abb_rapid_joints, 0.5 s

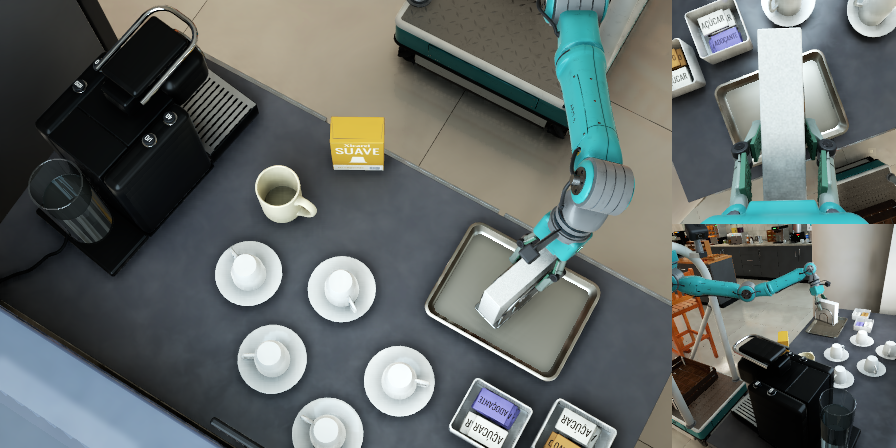R joints -30 70 40 -18 -93 -136, 1106 373 133, 40 -14 -91, -32 -95 0, 50. Camera 1606 378 1660, -25 -20 -95, -52 86 -5
MoveAbsJ [-29.6,70.2,40.2,-18.5,-93.0,-135.8], vmax, fine, tool0;
g_MoveTo 50.2;

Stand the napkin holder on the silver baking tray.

MoveAbsJ [-31.1,71.9,32.5,-13.4,-82.9,-148.5], vmax, fine, tool0;
g_MoveTo 42.4;
